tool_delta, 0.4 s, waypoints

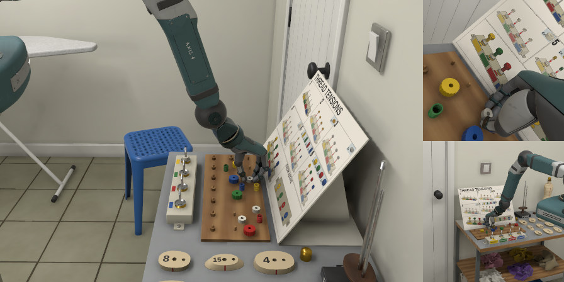R 104 592 921, 0 100 0, 96 0 27, 13, tips 15 32 125, 22 62 126, 4 59 126. Camera 615, 0 46 89, 100 0 0

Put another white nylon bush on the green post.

R500498502501500500487t500504499i499495498m500498499
